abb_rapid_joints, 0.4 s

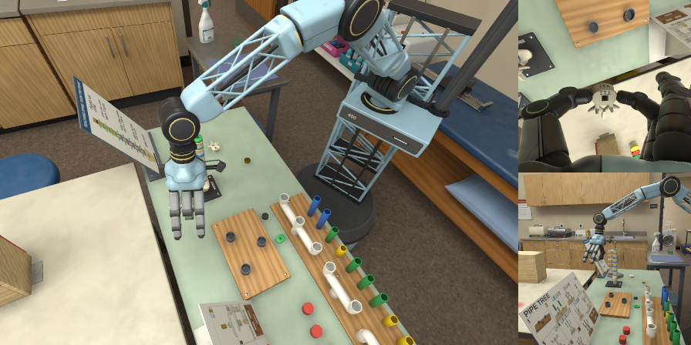R joints 16 48 -5 70 17 57 -74, 881 -232 265, 14 13 -98, 68 70 19, 36, tips 0 -31 158, 30 95 177, 0 28 159, -30 95 176. Torso joints 501. Base. Camera 1106 129 934, -53 -34 -78, -62 78 8
MoveAbsJ [15.9,48.4,-5.5,70.4,16.6,57.1,-73.8], vmax, fine, tool0;
g_MoveTo 36.1;
Set_thumb [0.0,-30.9,157.9];
Set_index [30.3,95.0,176.6];
Set_middle [0.0,28.5,159.4];
Set_ring [-30.3,94.9,176.4];
Set_torso [501.4];
Set_base [0.0,0.0,0.0];

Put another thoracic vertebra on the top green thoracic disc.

MoveAbsJ [22.0,41.8,-4.8,71.7,15.1,65.3,-86.4], vmax, fine, tool0;
g_MoveTo 21.4;
Set_thumb [0.0,-27.1,156.7];
Set_index [30.3,94.9,176.6];
Set_middle [0.0,23.3,157.7];
Set_ring [-30.3,94.5,176.6];
Set_torso [502.5];
